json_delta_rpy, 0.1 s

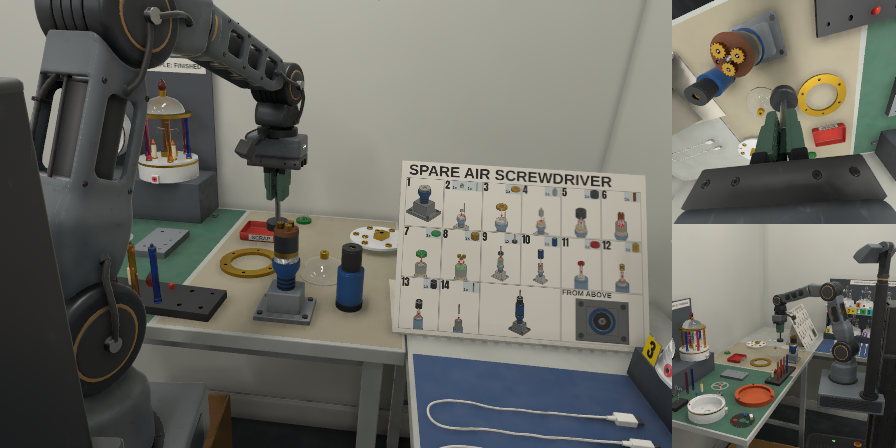R 453 -181 200, -1 0 -100, 24 97 0, 9. Base. Camera -341 -247 447, 93 -5 -36, -4 -100 5

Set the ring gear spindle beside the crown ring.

{"arm": {"position": {"x": 2.9, "y": 0.5, "z": -12.6}, "rotation": {"roll": 0.0, "pitch": 0.0, "yaw": -9.3}, "grip": 0.00}}
